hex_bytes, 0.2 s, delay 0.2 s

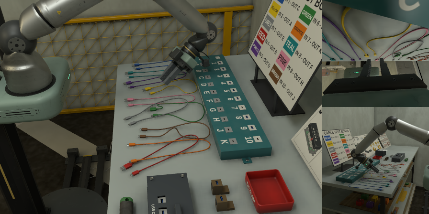R -17 609 1098, -70 64 -32, 41 0 -91, 25. Camera 656, -3 55 83, 100 5 0

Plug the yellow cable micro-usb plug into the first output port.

7CC7FC9117FE772803CCC
